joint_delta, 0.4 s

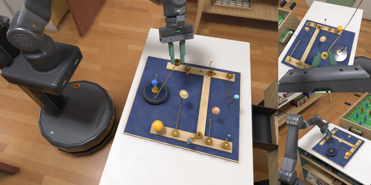R joints -20 44 79 -42 60 -73, 663 35 186, 26 -53 -81, -90 -44 0, 25. Torso joints 445. Camera 682 -452 758, -18 48 -86, 96 28 -4

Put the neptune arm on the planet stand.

R536428619476473543475
